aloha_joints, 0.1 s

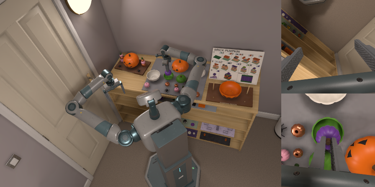R joints 89 59 -82 89 -91 96 -13, 631 -452 124, 0 0 -100, 67 -74 0, 12. L joints 113 34 -87 112 -66 97 -100, 507 127 293, 0 0 -100, 0 100 0, 128. Torso joints 675. Base. Camera -650 233 1581, 62 -17 -76, -47 -86 -20
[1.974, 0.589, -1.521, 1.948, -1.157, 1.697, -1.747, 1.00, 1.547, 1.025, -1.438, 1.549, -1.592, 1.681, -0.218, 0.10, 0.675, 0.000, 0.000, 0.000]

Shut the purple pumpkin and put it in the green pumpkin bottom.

[1.974, 0.589, -1.521, 1.947, -1.157, 1.697, -1.747, 1.00, 1.497, 1.031, -1.448, 1.559, -1.615, 1.628, -0.216, 0.00, 0.675, 0.000, 0.000, 0.000]
